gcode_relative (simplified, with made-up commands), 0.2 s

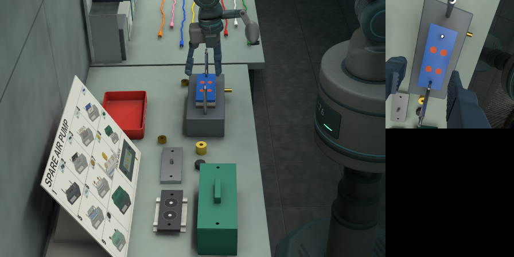R 456 -142 165, -8 4 -100, -94 34 9, 68. Camera 965 1348 1146, -22 -77 -60, -95 30 -2

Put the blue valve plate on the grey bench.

G91 G1 X-3.0 Y-2.9 Z-12.4
